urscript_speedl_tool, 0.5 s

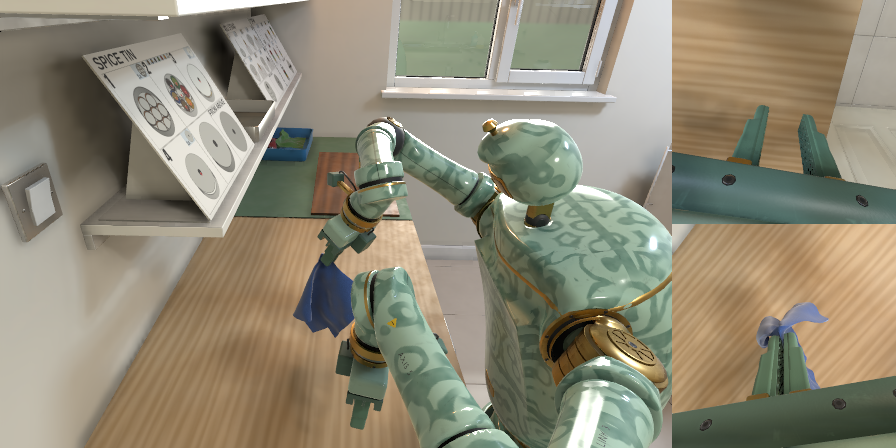R -4 444 694, -39 87 31, 63 1 77, 3. L 46 541 431, -10 99 3, -18 1 -98, 31. Base. Camera 676, 1 47 88, 100 -2 0

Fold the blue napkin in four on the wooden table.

speedl(in_tool([0.005, 0.018, 0.005, -0.24, -0.14, 0.49]), a=5) # right
rq_move(251) # right
speedl(in_tool([0.000, 0.000, 0.000, 0.00, 0.00, 0.00]), a=5) # left
rq_move(183) # left
set_base([0.000, 0.000, 0.000])
